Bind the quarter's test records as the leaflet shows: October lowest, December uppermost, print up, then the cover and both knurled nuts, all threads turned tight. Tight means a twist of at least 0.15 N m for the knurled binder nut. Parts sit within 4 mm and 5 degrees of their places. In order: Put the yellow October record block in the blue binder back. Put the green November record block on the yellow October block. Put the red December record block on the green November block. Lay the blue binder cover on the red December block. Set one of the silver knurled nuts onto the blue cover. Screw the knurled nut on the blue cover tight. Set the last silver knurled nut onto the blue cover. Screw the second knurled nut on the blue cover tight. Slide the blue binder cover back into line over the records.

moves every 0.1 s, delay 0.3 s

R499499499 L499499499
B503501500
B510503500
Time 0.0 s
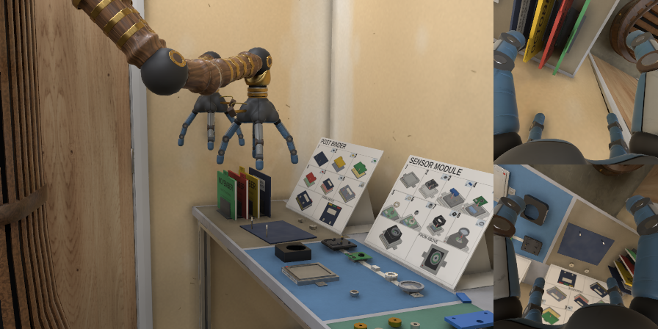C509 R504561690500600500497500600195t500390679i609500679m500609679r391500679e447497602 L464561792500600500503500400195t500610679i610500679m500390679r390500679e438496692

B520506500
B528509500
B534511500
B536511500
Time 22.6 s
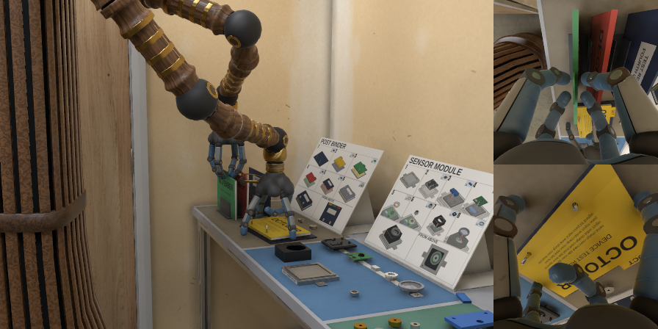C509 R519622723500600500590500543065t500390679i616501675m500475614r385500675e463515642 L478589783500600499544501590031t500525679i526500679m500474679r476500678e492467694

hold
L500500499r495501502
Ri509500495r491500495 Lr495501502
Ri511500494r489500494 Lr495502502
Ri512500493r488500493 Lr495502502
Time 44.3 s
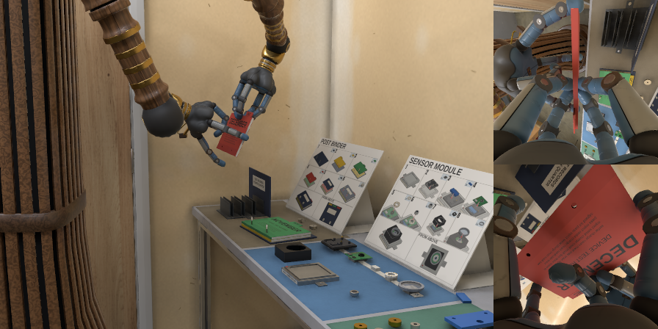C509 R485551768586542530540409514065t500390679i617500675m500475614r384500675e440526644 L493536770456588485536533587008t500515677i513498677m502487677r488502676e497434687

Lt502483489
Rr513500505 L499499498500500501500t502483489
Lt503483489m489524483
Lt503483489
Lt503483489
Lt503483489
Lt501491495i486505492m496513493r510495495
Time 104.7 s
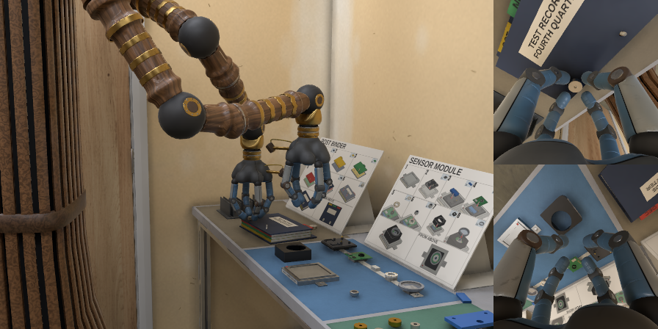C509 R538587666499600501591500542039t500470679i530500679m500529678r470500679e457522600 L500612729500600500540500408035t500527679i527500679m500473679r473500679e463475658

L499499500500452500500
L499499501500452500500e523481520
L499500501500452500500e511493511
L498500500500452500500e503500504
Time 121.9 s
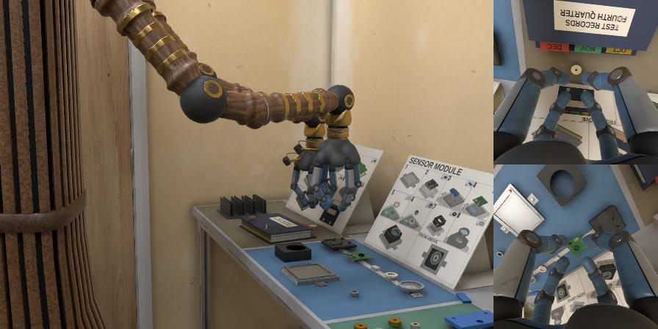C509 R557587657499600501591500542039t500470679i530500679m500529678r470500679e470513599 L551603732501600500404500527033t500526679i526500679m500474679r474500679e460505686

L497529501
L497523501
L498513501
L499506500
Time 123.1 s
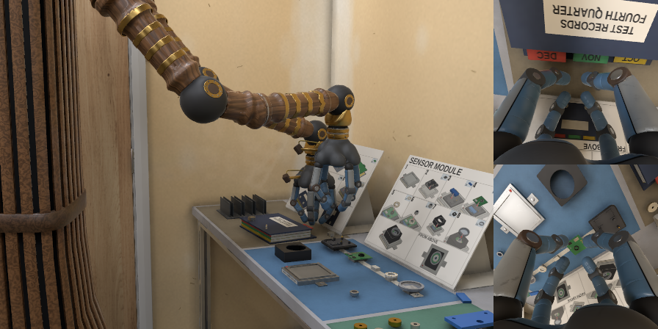C509 R557587657499600501591500542039t500470679i530500679m500529678r470500679e470513599 L551616732500600500404500527033t500526679i526500679m500474679r474500679e461508693

L499481500
L499491500
hold
hold
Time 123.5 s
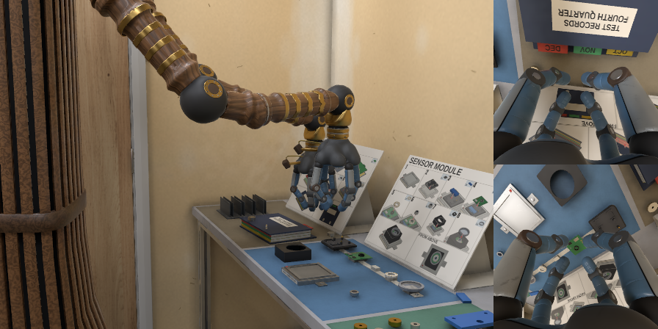C509 R557587657499600501591500542039t500470679i530500679m500529678r470500679e470513599 L551604732500600500404500527033t500526679i526500679m500474679r474500679e460505687

hold
L501499495500499500500t500502500i502500500m500499500r498500500
L505499488
L512499478500499500500t500501500r499500500
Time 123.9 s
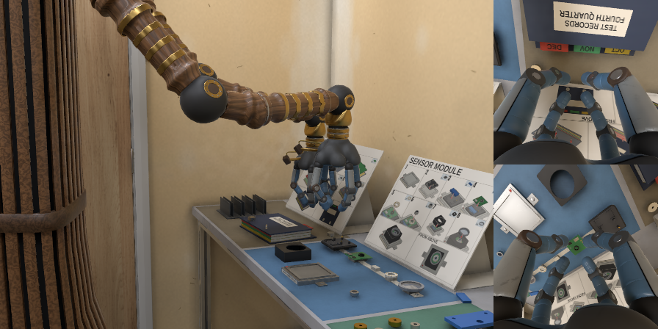C509 R557587657499600501591500542039t500470679i530500679m500529678r470500679e470513599 L551602732500600500404500527033t500526679i526500679m500474679r474500679e460505686

L517500469500498500500e515486499
L518500465500498500500
L517500466
L513500475500499499500
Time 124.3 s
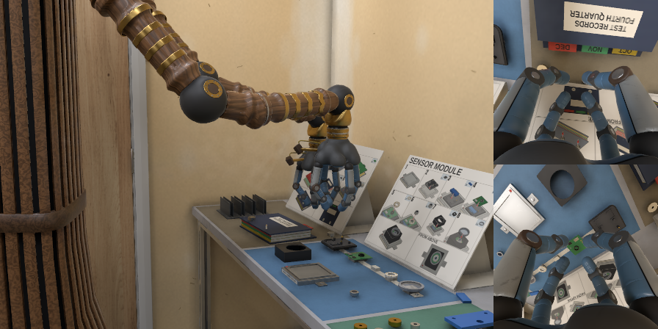C509 R557587657499600501591500542039t500470679i530500679m500529678r470500679e470513599 L554603727499600500403499526035t500528679i528500679m500473679r472500679e462503686

L508499485
L502499493
hold
L499499500499500500500
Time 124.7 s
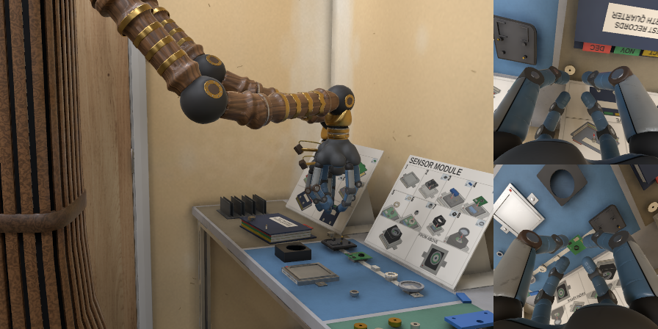C509 R558587657499600501591500542039t500470679i530500679m500529678r470500679e470513599 L562603713499600501403499524035t500528679i528500679m500473679r472500679e467499685

hold
L499499501
hold
hold
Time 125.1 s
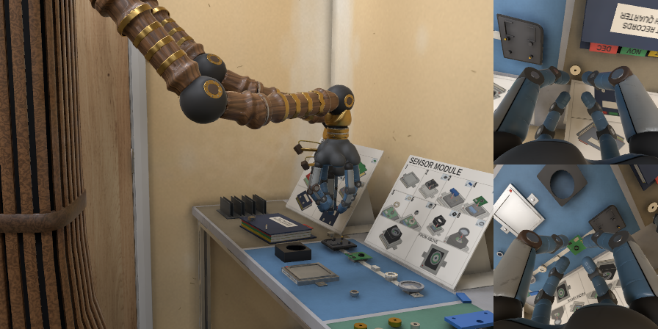C509 R557587657499600501591500542039t500470679i530500679m500529678r470500679e470513599 L563603711500600500403499523035t500528679i528500679m500473679r472500679e467498685

L498498501
hold
L498499501
hold
L498499501
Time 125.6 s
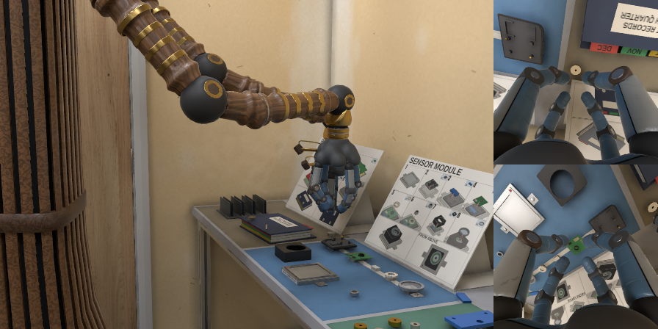C509 R557587657499600501591500542039t500470679i530500679m500529678r470500679e470513599 L563603711499600500403499523035t500528679i528500679m500473679r472500679e467498685

hold
L498503501
L498510500500499499500
L499520500
L499528501
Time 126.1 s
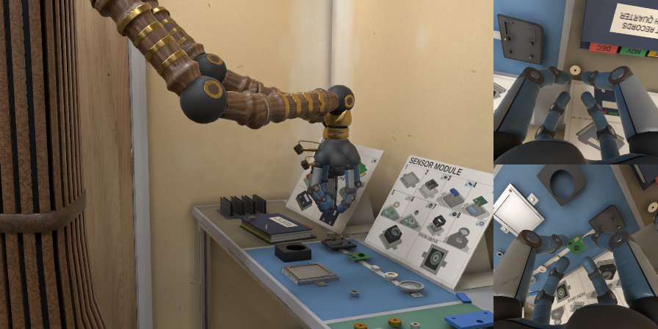C509 R557587657499600501591500542039t500470679i530500679m500529678r470500679e470513599 L563603711499600500403499523035t500528679i528500679m500473679r472500679e467498685

L498528502
L498520501
L498510500e509497511
hold
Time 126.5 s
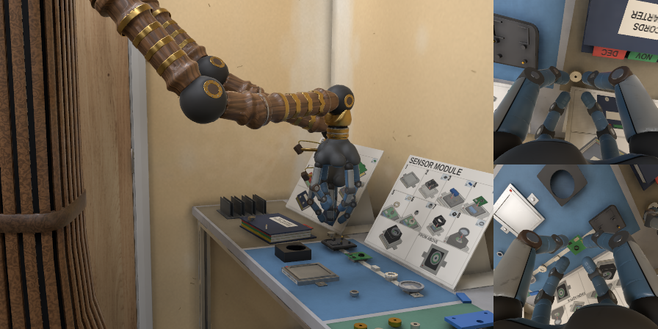C509 R557587657499600501591500542039t500470679i530500679m500529678r470500679e470513599 L563613711500600500403500522035t500528679i528500679m500473679r472500679e468500690

hold
L498498501500499500500
hold
L499499501
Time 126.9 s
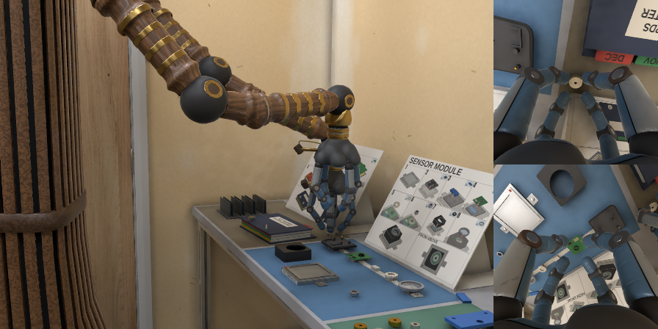C509 R557587657499600501591500542039t500470679i530500679m500529678r470500679e470513599 L563617711500600500403500522035t500528679i528500679m500473679r472500679e470500694

hold
L498501501
L498503501
L498506501
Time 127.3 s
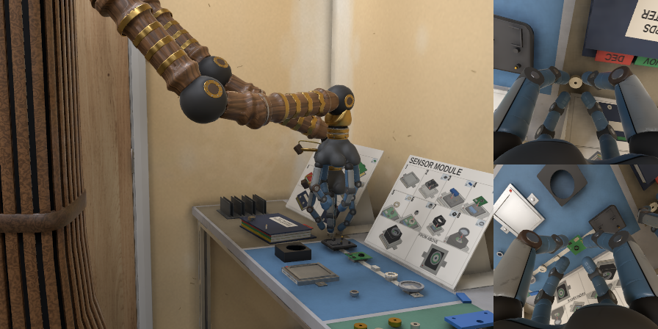C509 R557587657499600501591500542039t500470679i530500679m500529678r470500679e470513599 L563617711500600500402500522035t500528679i528500679m500473679r472500679e470500694

L499509501
L498509501
L498505501
L498502500
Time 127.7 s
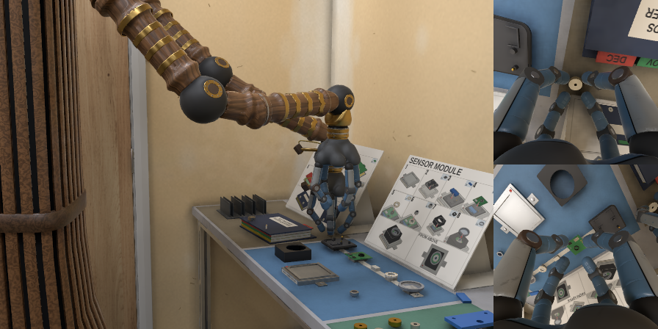C509 R557587657499600501591500542039t500470679i530500679m500529678r470500679e470513599 L563620711500600500402500522035t500528679i528500679m500473679r472500679e471500695

hold
hold
hold
hold
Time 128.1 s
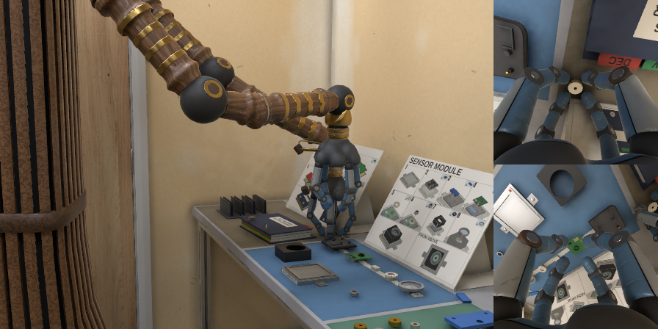C509 R557587657499600501591500542039t500470679i530500679m500529678r470500679e470513599 L563622711500600500402500522035t500528679i528500679m500473679r472500679e472500698

Lt500495500i495500500m500505500r505500500
Lt500489500i489500500m500510500r511500500
Lt500497499i496500498m500504498r504500498
Lt500494497i490500495m500510495r511500495
Lt500491494i486500492m500515492r514500492
Lt500490496r514500494
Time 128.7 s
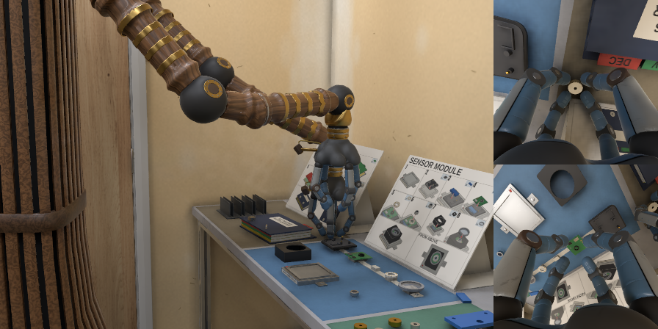C509 R557587657499600501591500542039t500470679i530500679m500529678r470500679e470513599 L563622711500600500402500522027t500523679i524500679m500476679r476500679e472500699

Li488500495m500512495
hold
Li488501494m501512494
Lr513499493
